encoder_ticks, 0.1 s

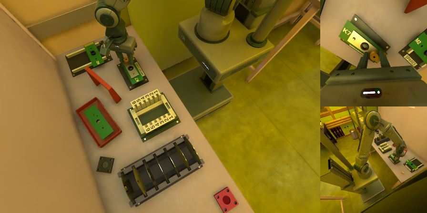R joints -26 28 -37 119 26 40 106, 486 -32 909, 0 0 -100, 72 -70 0, 33. Torso joints 507. Base. Camera 546 428 1440, -15 -35 -93, -88 47 -4
1747,2371,1624,3407,2348,2507,3256,33,507,0,0,2048

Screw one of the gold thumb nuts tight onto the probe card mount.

1814,2352,1707,3406,2284,2492,2987,33,507,0,0,2048
